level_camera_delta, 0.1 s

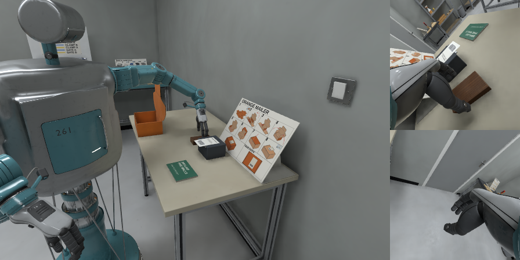R -289 452 348, 8 100 -3, 93 -8 -35, 38, tips 15 20 125, 21 73 125, 4 73 125. L 42 523 1178, 1 100 0, -31 0 95, 81, tips 15 1 124, 22 -94 126, 4 -94 125. Base. Camera 1366, 0 40 92, 100 -1 0

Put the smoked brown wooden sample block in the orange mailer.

R500500500500500500501t500500500i500500500m500501501 L500506500500500500492t500494500i499505500m500506500 B500500500
